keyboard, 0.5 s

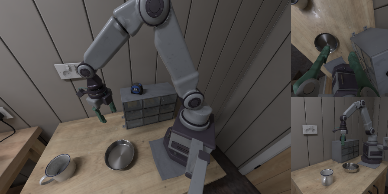R -171 316 323, 4 99 10, 43 -11 90, 53. Camera 565, 0 57 82, 100 0 0

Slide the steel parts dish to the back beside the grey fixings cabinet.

> d1 f71 s98 i3 q2 l1 x9
